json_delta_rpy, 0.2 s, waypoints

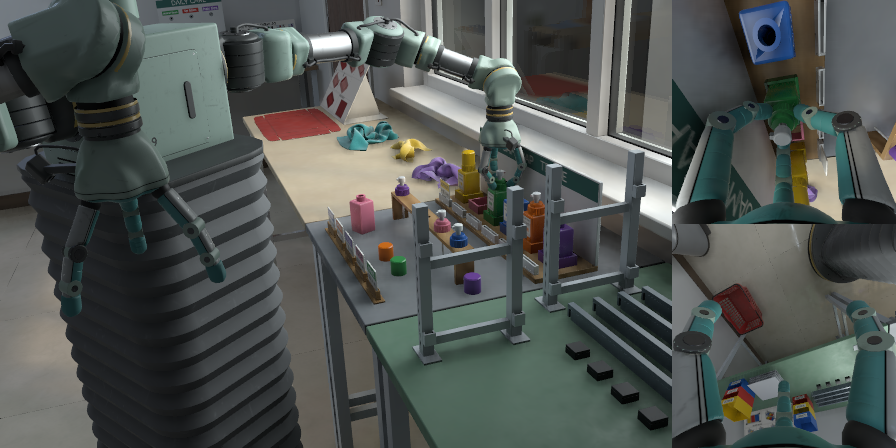R 437 -284 334, 0 0 -100, 0 100 0, 142, tips 0 -82 147, 71 41 147, -71 41 147. L 315 728 99, 0 -1 -100, -26 -97 1, 29, tips 0 21 146, 20 -12 146, -20 -12 146. Base. Camera 1024 -613 620, -63 68 -37, 76 65 -9

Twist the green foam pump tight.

{"right": {"position": {"x": 0.0, "y": 0.0, "z": -0.1}, "rotation": {"roll": 0.1, "pitch": 0.0, "yaw": 0.0}}, "left": {"position": {"x": 0.4, "y": 0.7, "z": 16.9}, "grip": 0.11, "thumb": {"thumb_x": 0.0, "thumb_y": 1.0, "thumb_z": 0.0}, "index": {"index_x": 1.0, "index_y": 0.0, "index_z": 0.0}, "middle": {"middle_x": -1.0, "middle_y": 0.0, "middle_z": 0.0}}}
